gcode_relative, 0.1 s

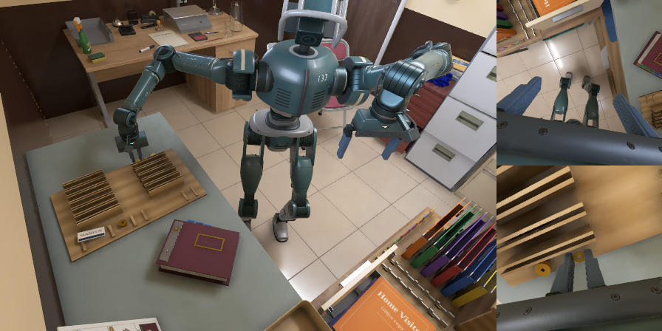R 172 -628 45, 0 0 -100, 42 -91 0, 17. L 492 86 420, 0 0 -100, 0 -100 0, 110. Base. Camera 986 -265 889, -68 8 -73, 4 100 8

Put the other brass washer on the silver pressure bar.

T1 G91 G1 X11.0 Y4.1 Z13.6 A0.0 B0.0 C0.0 S13.4
